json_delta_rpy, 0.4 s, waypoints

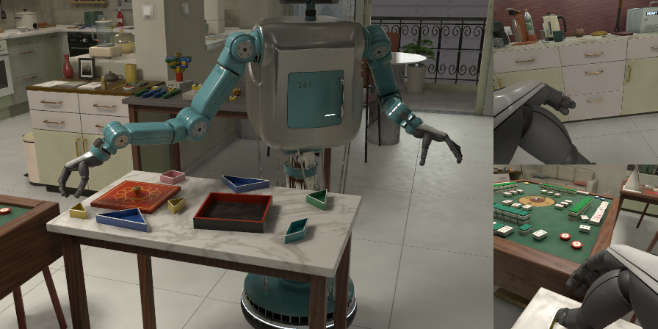R 233 -815 71, 47 -27 -84, -55 -84 -3, 28, tips 15 25 124, 24 68 125, 6 68 125. L 350 359 107, 61 -10 -78, -31 -94 -13, 96, tips 15 12 123, 21 -106 124, 4 -106 125. Base. Camera 1835 -655 668, -92 22 -32, 24 97 -1

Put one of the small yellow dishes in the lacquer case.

{"right": {"position": {"x": -0.2, "y": -0.3, "z": -23.2}, "grip": 0.16, "thumb": {"thumb_x": 0.1, "thumb_y": 7.8, "thumb_z": 0.0}, "index": {"index_x": 0.0, "index_y": -6.3, "index_z": 0.0}, "middle": {"middle_x": 0.0, "middle_y": -6.3, "middle_z": 0.0}}}
